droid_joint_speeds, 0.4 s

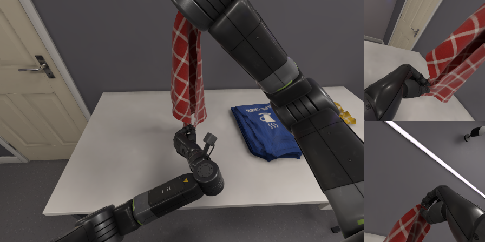R joints 85 12 -48 106 4 -101 57, 554 -51 1403, 74 0 -67, 66 -18 73, 0, tips 15 42 122, 21 56 125, 4 57 125, -13 52 121, -28 55 109. L joints 31 -2 -68 96 -47 -95 152, 489 -61 1027, 88 -36 -31, -38 -93 1, 0, tips 15 -42 126, 24 -52 126, 4 -51 126, -13 -47 122, -27 -49 109. Torso joints 391. Base. Head -3 45. Camera 74 -5 1486, 71 -4 -70, -5 -100 0

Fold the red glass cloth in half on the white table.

[-0.02, 0.01, 0.01, 0.01, -0.01, -0.02, 0.02, 1.00, 0.000, 0.000, 0.000, 0.000, 0.000, 0.000, 0.000, 0.000, 0.000, 0.000, 0.000, 0.000, 0.000, 0.000, 0.000, 0.01, 0.21, 0.01, 0.25, 0.08, 0.02, -0.23, 1.00, 0.000, 0.000, 0.000, 0.000, 0.000, 0.000, 0.000, 0.000, 0.000, 0.000, 0.000, 0.000, 0.000, 0.000, 0.000, 0.000, 0.000, 0.000, 0.000, 0.00, 0.00]
